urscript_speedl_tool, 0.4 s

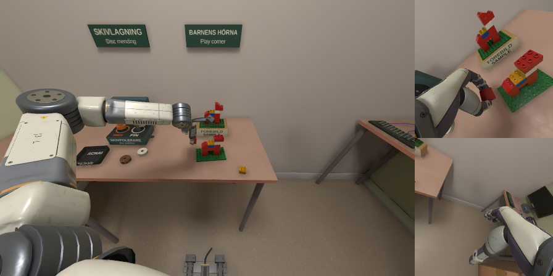R 488 231 86, 0 100 0, 40 0 92, 96, tips 15 -12 123, 21 106 124, 4 106 125, -13 107 122, -28 104 102. L -74 440 529, 0 100 0, -1 0 -100, 25, tips 15 -27 124, 24 -67 125, 8 -67 125, -10 -41 57, -22 -41 52. Base. Head 23 39. Camera 554, 0 63 78, 100 0 0

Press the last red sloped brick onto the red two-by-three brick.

speedl(in_tool([0.000, 0.000, 0.000, 0.00, 0.00, 0.00]), a=5) # right
rq_move(0) # right
set_thumb([0.000, 0.000, 0.000]) # right
set_index([0.000, 0.000, 0.000]) # right
set_middle([0.000, 0.000, 0.000]) # right
set_ring([0.000, 0.000, 0.000]) # right
set_little([0.000, 0.000, 0.000]) # right
speedl(in_tool([0.181, -0.018, -0.081, 0.00, -0.01, -0.19]), a=5) # left
rq_move(228) # left
set_thumb([0.000, 0.000, 0.000]) # left
set_index([0.000, 0.000, 0.000]) # left
set_middle([0.000, 0.000, 0.000]) # left
set_ring([-0.002, -0.004, -0.003]) # left
set_little([0.000, 0.000, 0.000]) # left
set_base([0.000, 0.000, 0.000])
set_head([0.00, 0.00])
